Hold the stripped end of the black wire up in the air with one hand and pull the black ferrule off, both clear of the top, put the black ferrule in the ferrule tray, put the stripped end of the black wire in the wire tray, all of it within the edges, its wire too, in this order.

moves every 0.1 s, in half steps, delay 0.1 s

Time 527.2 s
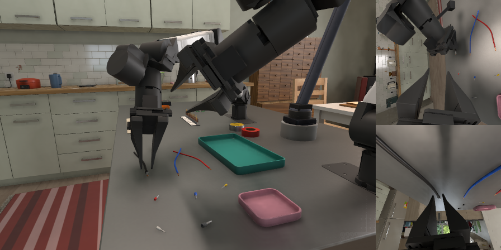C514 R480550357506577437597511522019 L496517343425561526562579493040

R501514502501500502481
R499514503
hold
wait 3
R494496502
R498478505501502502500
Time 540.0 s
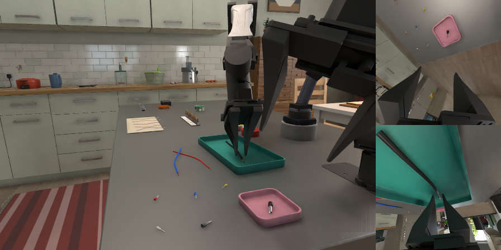C514 R534548371502577437600496499019 L531525313458589485583531453075

R497444510
R500436522500500500522
R502432542
R503428561500500500518
R499430574
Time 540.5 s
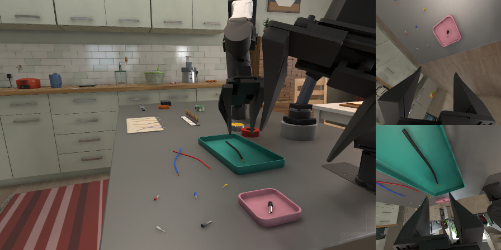C514 R534535376502577437600496498059 L531525313458589485583531453075

R497434572500500500510
R497448562
R498460548
R499478530
hold
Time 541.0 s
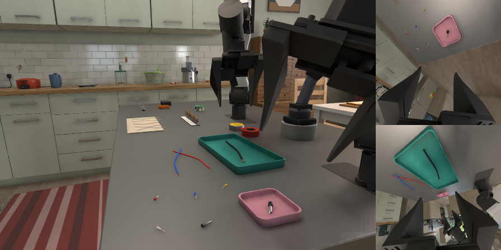C514 R533522390502577437600496498075 L531525313458589485583531453075

hold
hold
hold
hold
hold
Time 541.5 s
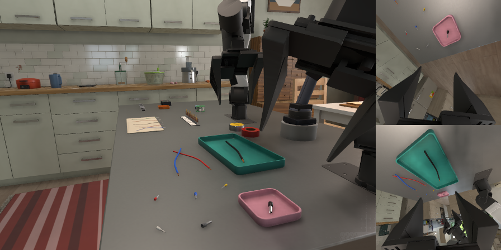C514 R533521391502577437600496498075 L531525313458589485583531453075

hold
hold
hold
hold
hold
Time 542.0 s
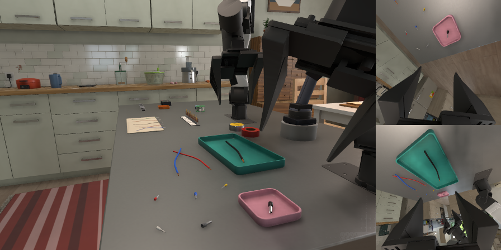C514 R533521391502577437600496498075 L531525313458589485583531453075

done
